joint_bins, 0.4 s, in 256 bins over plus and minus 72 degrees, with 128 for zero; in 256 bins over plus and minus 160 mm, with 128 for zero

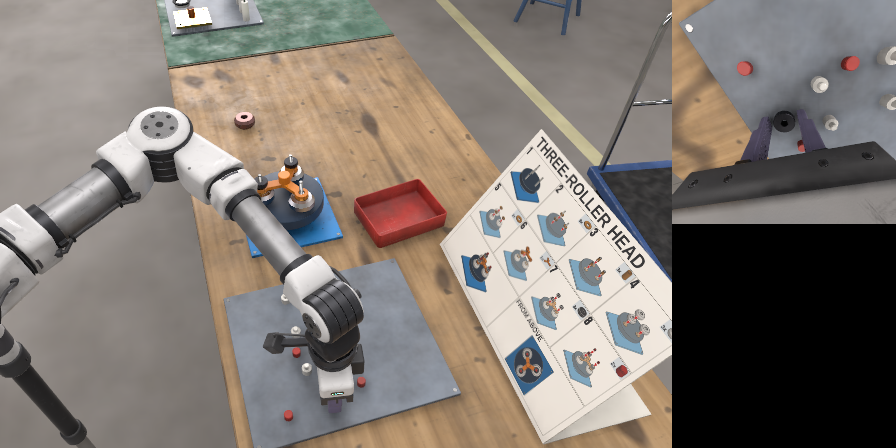R joints -58 97 102 109 88 77 -57, 713 35 15, 1 0 -100, -11 99 0, 37. Torso joints 631. Base. Camera 706 -386 842, 2 69 -72, 100 -2 1

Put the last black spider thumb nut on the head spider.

128 128 128 128 128 128 128 39 128 128 128 128
